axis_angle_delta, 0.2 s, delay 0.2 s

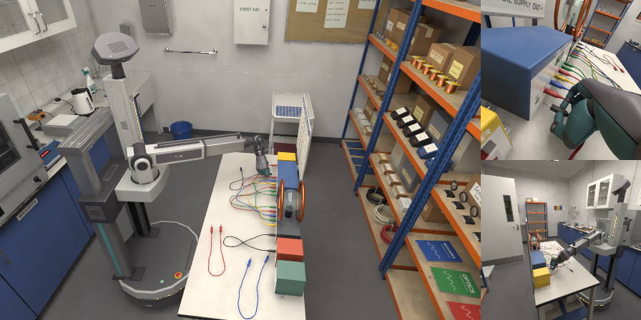R 767 177 29, 37 -2 -93, -5 -100 0, 0, tips 20 36 104, 19 58 104, 7 32 71, -8 29 64, -17 31 57. Base. Camera 665 -1209 1152, -5 81 -59, 100 6 1

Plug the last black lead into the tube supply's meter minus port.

position: 1.2 0.1 0.3; rotation: 0.00 0.33 0.95 2.0; thumb: 0.0 0.4 -0.2; index: 0.1 -0.5 -0.3; middle: 0.0 0.0 0.0; ring: 0.0 0.0 -0.1; little: 0.1 0.0 0.0
base: 0.0 0.0 0.0
